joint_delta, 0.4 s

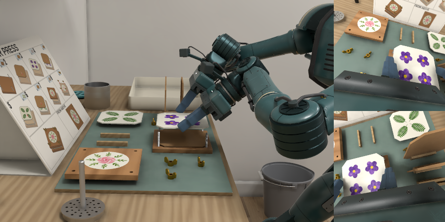R joints 68 28 -72 116 -139 99 76, 487 -73 82, 56 -1 -83, -1 -100 1, 0. L joints 66 31 -80 124 -159 96 83, 484 77 82, 76 1 -65, 1 -100 -1, 0. Torso joints 311. Base. Camera 530 1041 392, 0 -96 -27, -100 0 2

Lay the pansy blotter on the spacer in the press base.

R487500490497485483503501 L516505460496497476530501 B500500500
